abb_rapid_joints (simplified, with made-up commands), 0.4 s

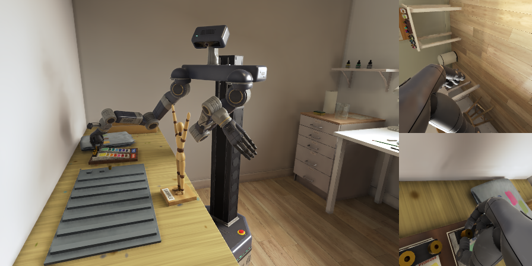R joints 58 46 -62 79 4 -95 77, 504 -476 50, 0 0 -100, 20 -98 0, 5, tips 16 33 106, 18 61 108, 6 44 66, -10 40 60, -22 39 54. L joints -69 45 81 135 -95 -94 -35, 200 342 185, -70 29 -65, -58 -76 29, 96, tips 15 12 123, 21 -106 124, 4 -106 125, -13 -107 122, -28 -104 102. Torso joints 516. Base. Camera 1057 882 533, -70 -66 -27, -69 72 1
T_ROB_R: MoveAbsJ [58.4,46.2,-61.5,79.1,3.8,-94.8,76.5], v10, fine, tool0;
T_ROB_R: g_MoveTo 4.8;
T_ROB_R: Set_thumb [16.3,32.8,106.3];
T_ROB_R: Set_index [17.8,61.5,108.3];
T_ROB_R: Set_middle [6.5,43.7,66.4];
T_ROB_R: Set_ring [-9.5,40.0,59.7];
T_ROB_R: Set_little [-21.6,39.5,54.1];
T_ROB_L: MoveAbsJ [-69.0,45.2,80.7,135.0,-95.2,-93.7,-35.2], v10, fine, tool0;
T_ROB_L: g_MoveTo 96.0;
T_ROB_L: Set_thumb [15.0,12.0,123.1];
T_ROB_L: Set_index [21.1,-105.7,124.2];
T_ROB_L: Set_middle [4.0,-106.2,125.3];
T_ROB_L: Set_ring [-12.6,-106.9,121.5];
T_ROB_L: Set_little [-28.2,-104.4,102.2];
Set_torso [515.6];
Set_base [0.0,0.0,0.0];

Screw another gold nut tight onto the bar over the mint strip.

T_ROB_R: MoveAbsJ [77.6,45.8,-69.1,86.1,27.1,-68.9,26.6], v200, fine, tool0;
T_ROB_R: g_MoveTo 7.8;
T_ROB_R: Set_thumb [17.2,30.5,106.3];
T_ROB_R: Set_index [17.1,63.1,108.0];
T_ROB_R: Set_middle [6.5,43.8,69.6];
T_ROB_R: Set_ring [-9.5,40.1,61.8];
T_ROB_R: Set_little [-21.6,39.5,56.2];
T_ROB_L: MoveAbsJ [-68.9,45.2,80.7,134.9,-95.2,-93.7,-35.2], v10, fine, tool0;
Set_base [0.0,-0.1,0.0];
